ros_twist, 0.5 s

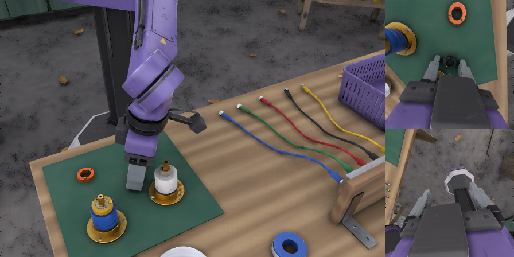R 458 93 264, 0 0 -100, 0 -100 0, 94. L 662 389 19, 4 -19 -98, -97 -23 0, 48. Camera 1063 600 506, -74 -19 -65, -27 96 3

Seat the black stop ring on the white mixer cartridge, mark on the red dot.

right_twist: {linear: {x: 0.000, y: 0.000, z: 0.000}, angular: {x: 0.00, y: 0.00, z: 0.00}}
right_gripper: {position: 0.094}
left_twist: {linear: {x: 0.000, y: 0.000, z: 0.000}, angular: {x: 0.00, y: 0.00, z: 0.00}}
left_gripper: {position: 0.000}
